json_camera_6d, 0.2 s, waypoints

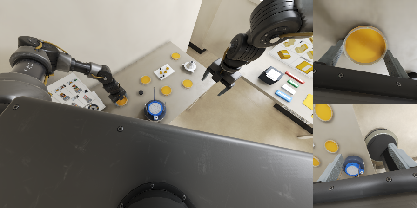R 272 -89 510, 0 40 92, 58 75 -33, 98. L -270 -27 811, 0 40 92, 64 -70 31, 86. Base. Camera 751, 0 -40 -92
{"right": {"position": [0.272, -0.089, 0.510], "rotation": [0.816, -0.530, 0.230, 0.577, 0.749, -0.325], "gripper": 0.098}, "left": {"position": [-0.270, -0.027, 0.811], "rotation": [-0.766, -0.591, 0.252, 0.642, -0.703, 0.306], "gripper": 0.086}, "base": [0.000, 0.000, 0.000]}

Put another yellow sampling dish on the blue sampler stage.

{"right": {"position": [0.272, -0.089, 0.510], "rotation": [0.817, -0.529, 0.230, 0.577, 0.749, -0.325], "gripper": 0.098}, "left": {"position": [-0.269, -0.032, 0.801], "rotation": [-0.766, -0.591, 0.252, 0.642, -0.703, 0.305], "gripper": 0.083}, "base": [0.000, 0.000, 0.000]}
